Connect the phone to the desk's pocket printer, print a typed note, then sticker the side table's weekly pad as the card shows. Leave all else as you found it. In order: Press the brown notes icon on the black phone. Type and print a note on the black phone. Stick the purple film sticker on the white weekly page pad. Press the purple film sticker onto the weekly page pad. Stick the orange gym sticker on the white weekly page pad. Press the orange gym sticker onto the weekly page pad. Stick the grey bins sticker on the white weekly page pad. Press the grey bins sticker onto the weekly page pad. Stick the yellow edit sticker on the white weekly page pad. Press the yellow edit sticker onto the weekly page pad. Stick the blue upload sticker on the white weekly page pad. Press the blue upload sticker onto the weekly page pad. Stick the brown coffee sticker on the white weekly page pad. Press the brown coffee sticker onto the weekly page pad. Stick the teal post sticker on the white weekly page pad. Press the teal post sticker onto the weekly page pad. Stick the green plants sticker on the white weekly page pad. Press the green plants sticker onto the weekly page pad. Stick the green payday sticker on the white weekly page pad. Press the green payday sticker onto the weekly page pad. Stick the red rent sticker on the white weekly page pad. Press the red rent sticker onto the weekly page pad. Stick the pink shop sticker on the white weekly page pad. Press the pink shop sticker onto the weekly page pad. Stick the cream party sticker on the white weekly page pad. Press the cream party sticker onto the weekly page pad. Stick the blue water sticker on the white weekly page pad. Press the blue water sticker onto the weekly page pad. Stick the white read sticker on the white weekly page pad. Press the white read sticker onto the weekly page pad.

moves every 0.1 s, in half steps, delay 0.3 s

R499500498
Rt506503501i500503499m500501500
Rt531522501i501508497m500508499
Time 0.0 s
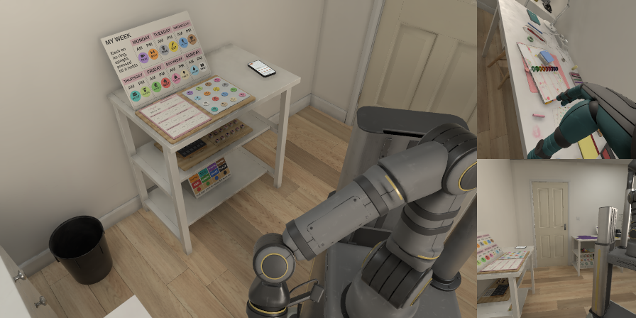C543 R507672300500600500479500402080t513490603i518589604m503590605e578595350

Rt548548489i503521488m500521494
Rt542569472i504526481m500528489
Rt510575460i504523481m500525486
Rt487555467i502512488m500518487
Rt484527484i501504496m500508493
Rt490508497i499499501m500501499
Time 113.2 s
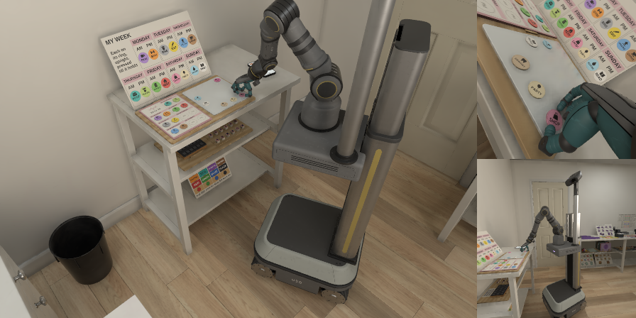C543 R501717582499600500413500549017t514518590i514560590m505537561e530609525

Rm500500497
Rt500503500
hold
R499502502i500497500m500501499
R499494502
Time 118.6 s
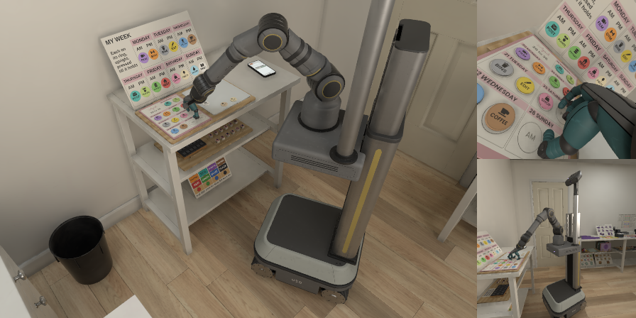C543 R452714545499600501445499583025t513513591i513566592m505536562e522614507

R617504581498466499500
R615506581498468499500
R612510580498468501500
R597510570500474500500
R577510557500478500500
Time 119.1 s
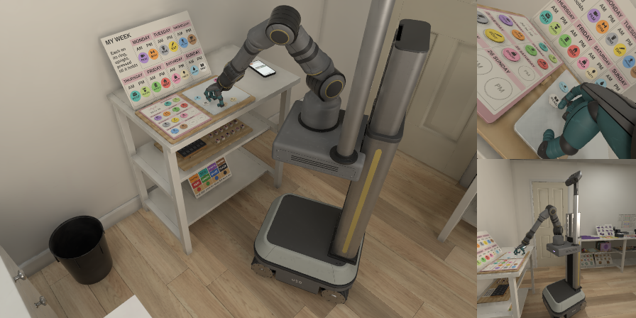C543 R475713562500600500427500568025t513513591i513565592m505536562e529608505

R547506534
hold
R508502506500498500500
hold
hold
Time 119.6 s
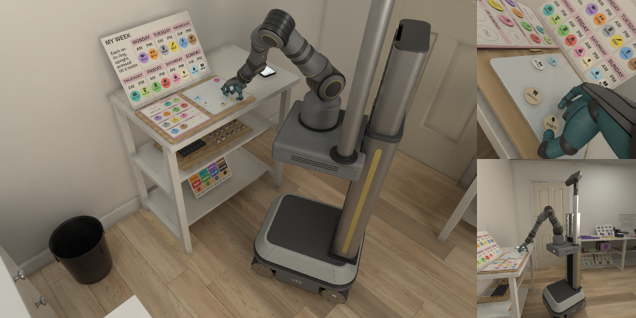C543 R491715573500600500417500556025t513513591i513565592m505536562e525612508

hold
R499506502
R497514503t501502500i501497500
R497520503t501508500i501491500
R499520502t501508500i500495499
Rt500502500i500498499m500500499
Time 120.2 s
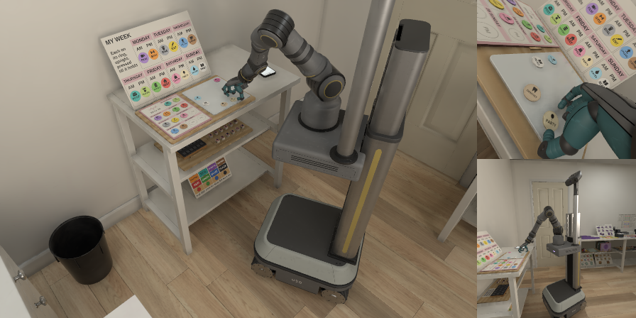C543 R491715574500600500417500555025t513513591i513565592m505536562e525612508

Rt500502499i500498499m500500497
hold
Rt500503500m500500497
Ri500498500m500500497
Rt500503500
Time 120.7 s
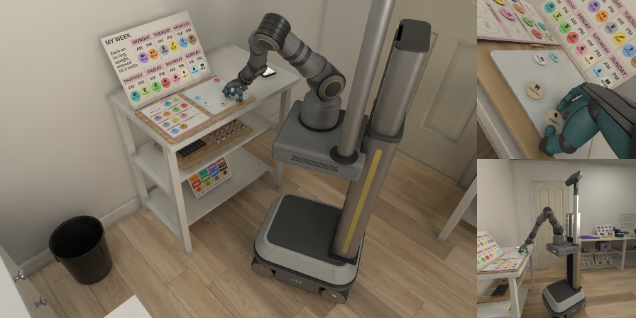C543 R491717574500600500417500555016t514518590i514559590m505536560e522614508

hold
Rm500500497
R499506502
R499504502
R499494502
R496484501
R481480493500506500500
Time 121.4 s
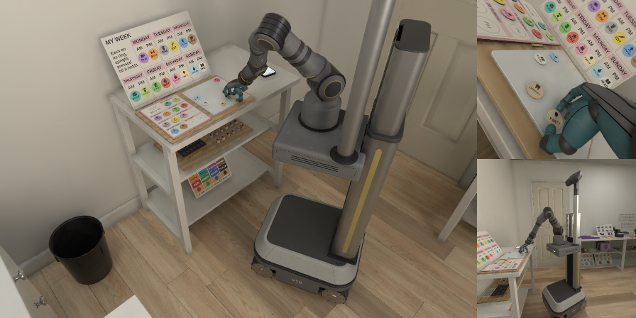C543 R491717574500600500417500555015t514520590i514558590m505537555e522614508

R464480483500512500500t500503499i500496499m500501500
R439484470500522500500
R418488459500528500500e521484486
R405490452500534500500
R400492450500534500500
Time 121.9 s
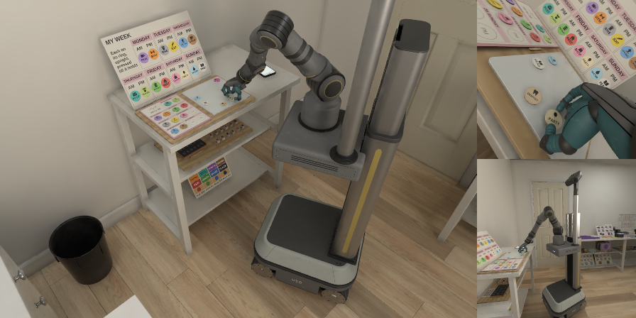C543 R489715573500600500418500557014t514520590i514558591m505537554e525612507

R396492451502536501500
R394492451502536501500
R394496451502536501500
R398502450500534500500
R414508454498530501500
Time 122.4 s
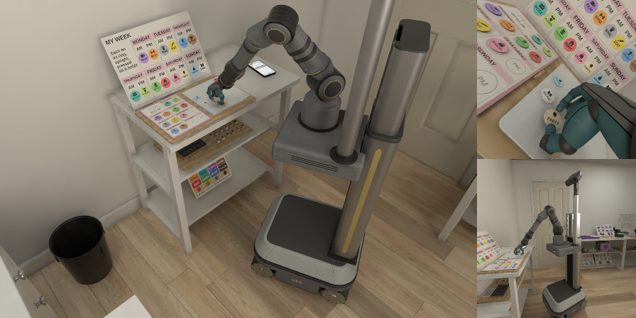C543 R472714564501600499432501574015t514520590i514558591m505537555e528609510

R433508463498524501500
R460506476
hold
hold
Ri500497500
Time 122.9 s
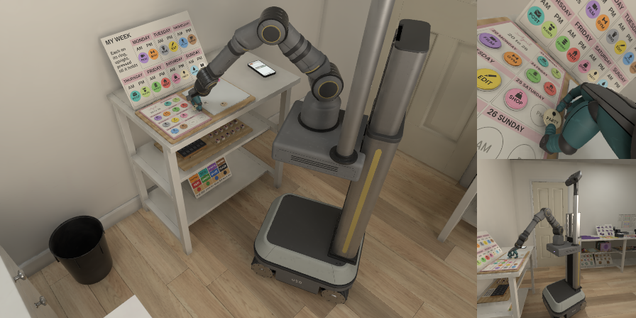C543 R452714555500600500451500587014t514520590i514558591m505537555e523614516

Rt500502500m500500501
Rm500500502
R502502501
R504508501500496500500t500502499
R506512500500494500500e497502490
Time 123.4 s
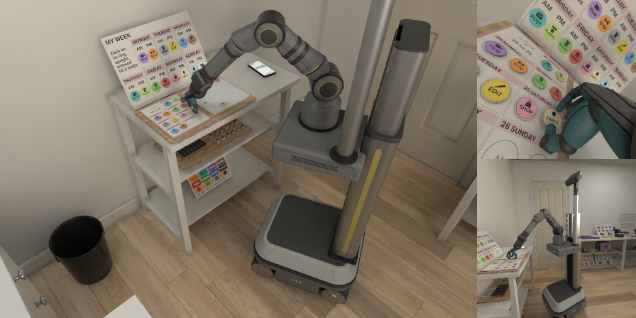C543 R450715553500600500453500588014t514520590i514558592m505537555e521615516

R504514501
Rt500501499i500499499
Rt500500501i500499500
R500496500t500499500i500501500
R503490497t500498500i500502500
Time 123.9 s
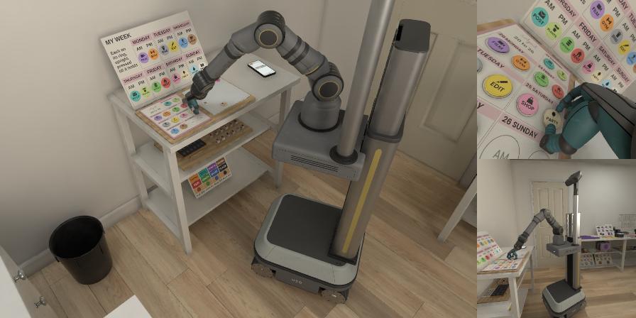C543 R451716553500600500451500587014t514520591i514557592m505537556e521616515

R508488485t500497500i500503500
R516490468t499493500i499507500m500500502
R519500463m500499504
R513510473m500499504
R509516487t500499500m500500503
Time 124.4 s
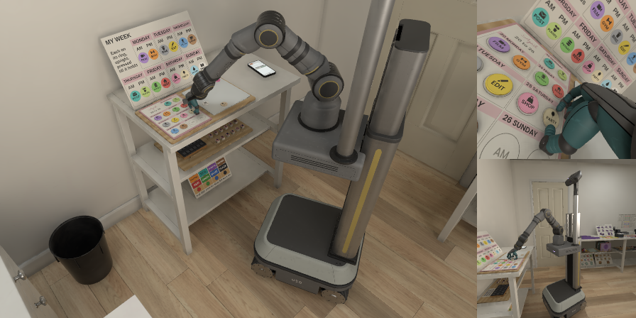C543 R451716553500600500451500587017t514519591i514559592m505537556e521615515

Rm500500502
hold
Rm500500501
hold
Ri500500501
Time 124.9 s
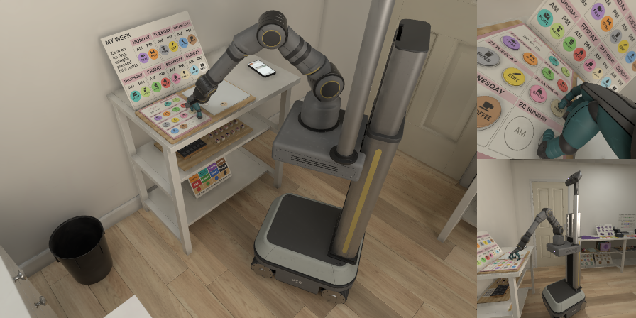C543 R453716548500600500451500587025t513513591i513565591m505537561e522614512

R501504502
R501496502
R501488504
R502484520
R500480544
R501482575
R500484600
R498492615e495510554
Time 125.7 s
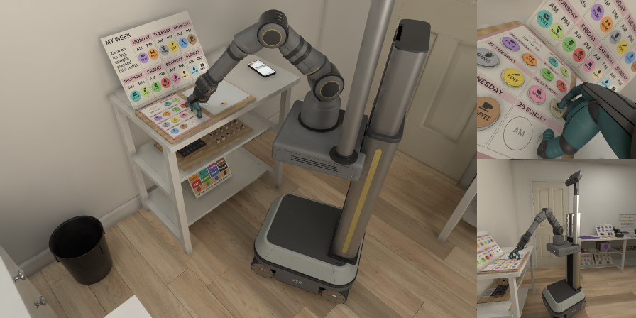C543 R453715548500600500451500587025t513513591i513566592m505537562e523613512

R499500619
R499508604
R501512583
R500510552
hold
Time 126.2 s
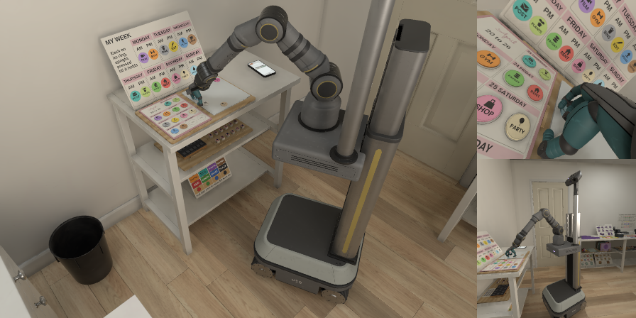C543 R453713566500600500451500587025t513513591i513566592m505537562e523614522

hold
hold
hold
R501508502
R501514502t500502500i500497500
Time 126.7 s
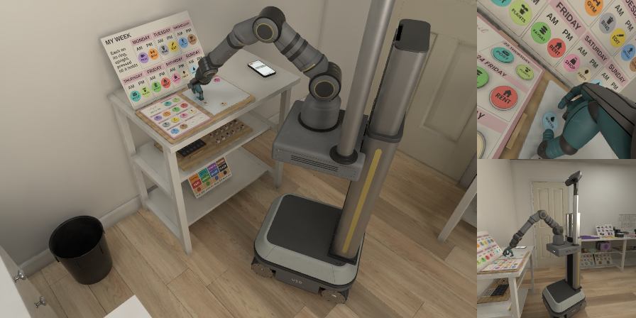C543 R453715577500600500451500587025t513513591i513566592m505537562e521617528

R499520502t501508500i501491500
R499518502t501508500i501495500
R499512502t500502499i500498499m500500499
Rt500502499i500499499m500500497
Ri500498499
Rt500503500m500500497
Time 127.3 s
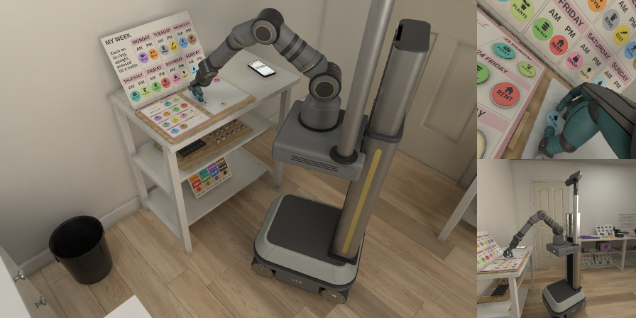C543 R453717577500600500451500587017t514518591i514559591m505537562e520619528

Rt500504500i500497500m500500497
hold
R501504502m500500497
hold
Rm500500498
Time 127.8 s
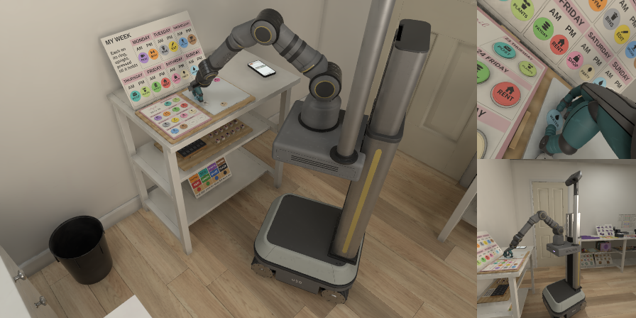C543 R453718577500600500451500587015t514519590i514558590m505537557e520619528

R501504502m500501499
R501494502
R501484498500498500500
R501478481500494500500
R498478457500486500500t501504499i501496499
R497482424500476500500
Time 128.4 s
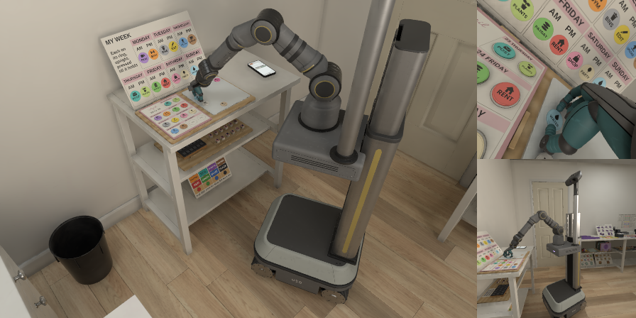C543 R453717577500600500451500587015t514520591i514558591m505538555e520619528

R495486397500468500500e519470449
R497490380500464500500e518472441
R498494371500462500500e519476436
R498500370500462500500e516482439
R498506371499462498500e514488442
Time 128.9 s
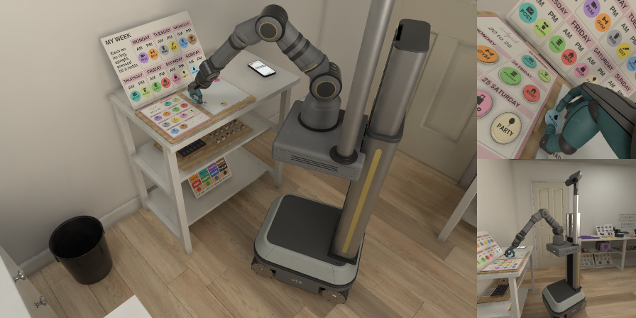C543 R453714565500600500440500580015t514520591i515558591m505538555e523614524

R497508388498468499500
R498508413498474499500
R500506448498484501500
hold
hold
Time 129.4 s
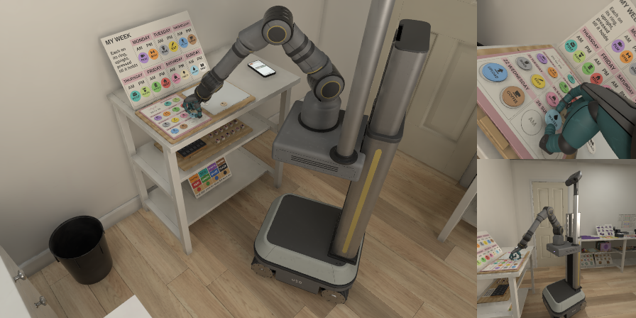C543 R452714540500600500422500562015t514520591i515558591m505538555e526611511

hold
R500500500
hold
R500502500
R500508500500498500500
R502512501
R502514501
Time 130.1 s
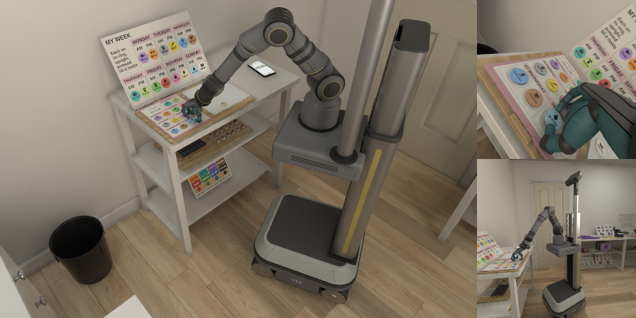C543 R452715535500600500419500558015t514520591i515558591m505538555e527611508

Rt500502499i500498499
Rt500500499i500499500
R500496500t500499500i500501500
R504490499t500498500i500502500
R514486492t500497500i500503500
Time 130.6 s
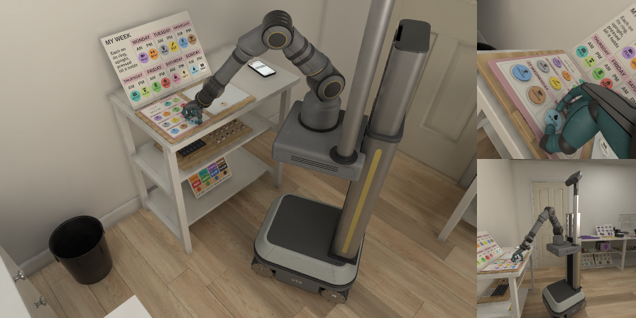C543 R452717535500600500418500557015t514520591i515558591m505538555e525612506

R532490482t499494500i499507500m500499503
R536500479m500499505
R529512483m500499506
R514516492
R504512499m500500503
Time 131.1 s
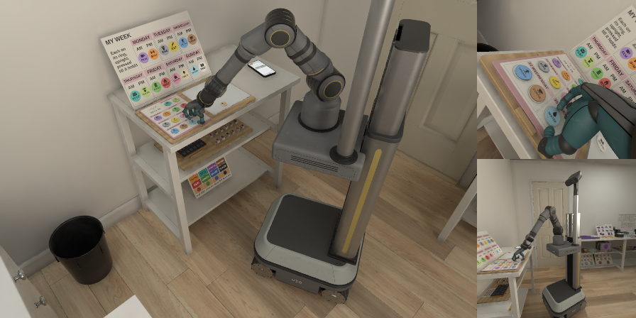C543 R455715534500600500418500557022t514515590i514563591m505537556e527610505

hold
hold
hold
R502498501i499500502
R502488506
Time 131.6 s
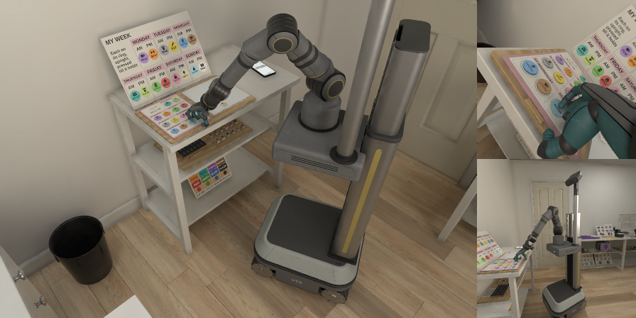C543 R457717532499600500418499557025t513513590i514565590m505536562e528611498

R505482524499506498500
R508480550500512500500
R513480588500522500500
R517484618500528500500i500500499
R519492638500534500500
R522502641500534500500
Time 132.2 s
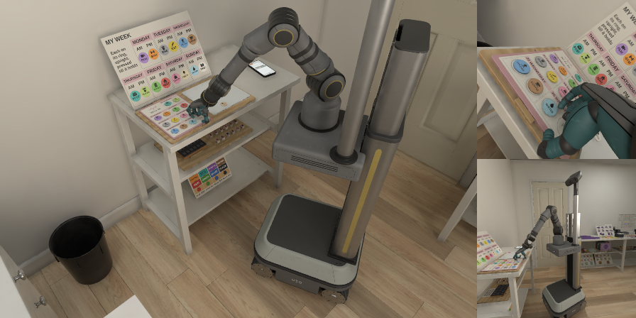C543 R458714536500600500420500560025t513513590i513565592m505536562e529609503

R519510624500530500500e479514550
R516512599500524500500e479516537
R509508562
R505504532
hold
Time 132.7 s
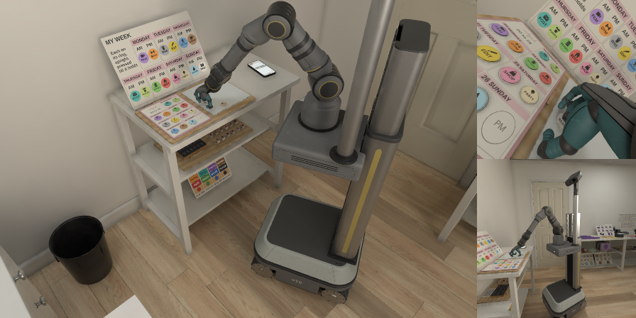C543 R462714561500600500435500576025t513513590i513565591m505536562e528609516

hold
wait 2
R499508502
R499516504500502500500t500502500i500497500
R499520502t501508500i501492500
R499518502i501495500
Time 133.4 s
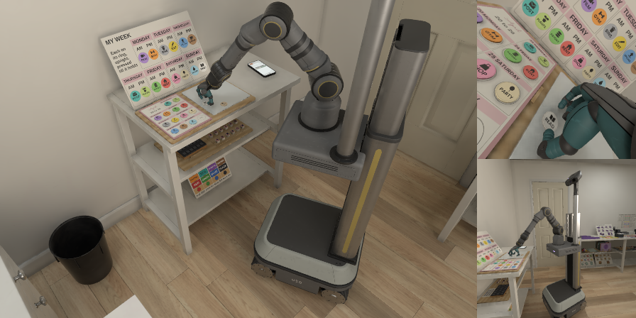C543 R462715567500600500438500579025t513513590i513565591m505536562e526611519

R500512500t500502499i500498499m500500499
Rt499495500i500498500m500500501
Ri500496501
Rm500500501
Ri500496501
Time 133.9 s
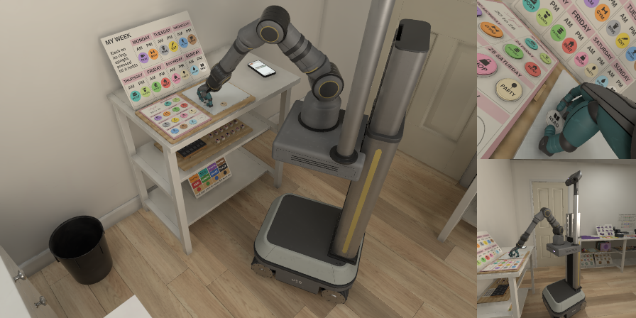C543 R462717567500600500439500579017t514519590i514560591m505536562e523613517

Rt500501500i500499500m500500499
Rt500504500i500498500m500500497
hold
Rt501504500i501497500m500500497
R500502500m500500497
R500494500
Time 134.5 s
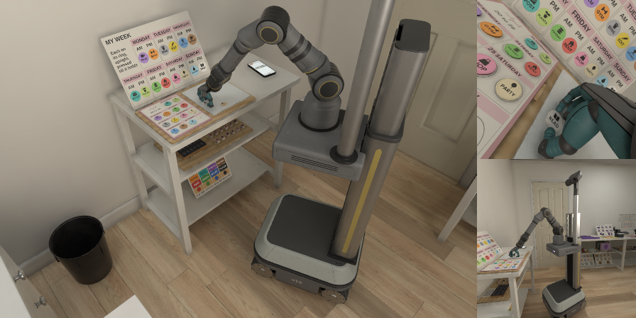C543 R462718567499600500439499579017t513516590i514556591m505536562e523613517

R498484499
R498478486500496500500i500496499m500500497
R495478468500494500500t500503499i500494498
R496482441500488500500
R491486417499486498500
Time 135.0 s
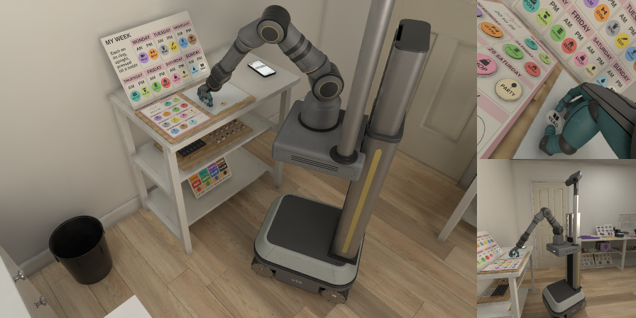C543 R462717567500600500439500579015t514519591i515557592m505536558e524612517

R489492405499484498500
R490500401499482498500e511494453
R492506415500484500500e505500451
R495510431498488501500e502504456
R497506459e499504475
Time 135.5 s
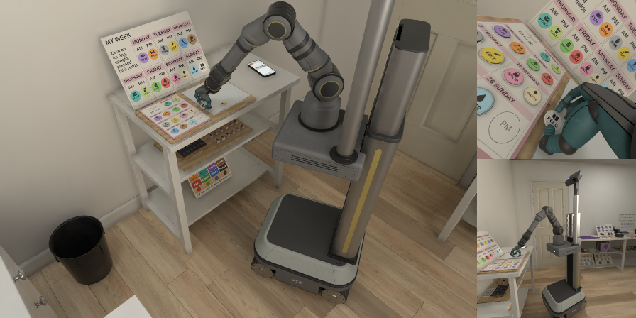C543 R461713556500600500434500575015t514519591i514557592m505537555e528609514

R498504480e499502488
R498500494500498500500e499500498
R500500500
hold
hold
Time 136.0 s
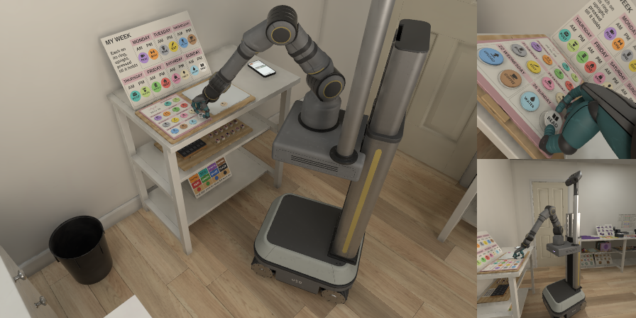C543 R460714543500600500428500570015t514519591i514557592m505537555e529609507

hold
R499506502500498500500
R499512502500496500500
R499514502
R501512502t499502499i501496499m500501499
Rt499501500i500498500m500501500
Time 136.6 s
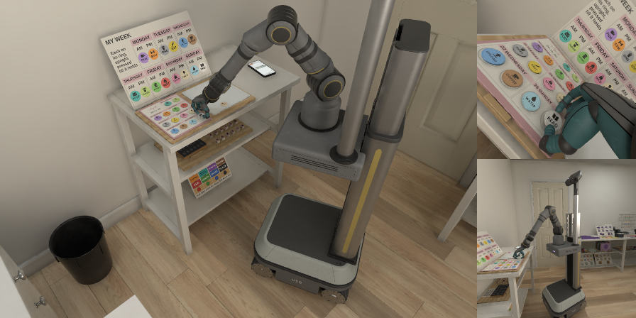C543 R460715542500600500428500569015t514519591i514557592m505537555e528609507

R500500500t500499500i500501500m500499500
R504494499t500498500m500499501
R509488495t500497500i500502500
R522488483t500495500i499506500m500500502
R533494472t500495499i499508499m500500504
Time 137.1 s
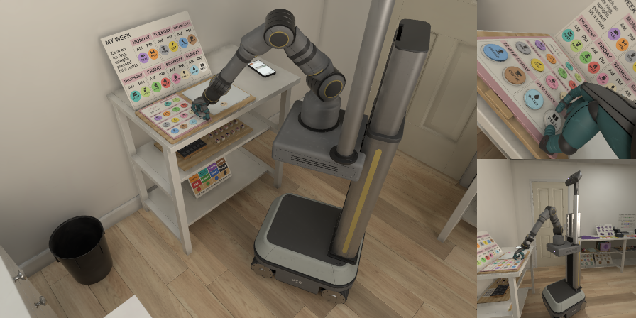C543 R459717543500600500426500568015t514519591i514557592m505537555e527611505

R530506475m500500505
R518516484m500500504
R507516496t499500500i500501500m500500503
hold
hold
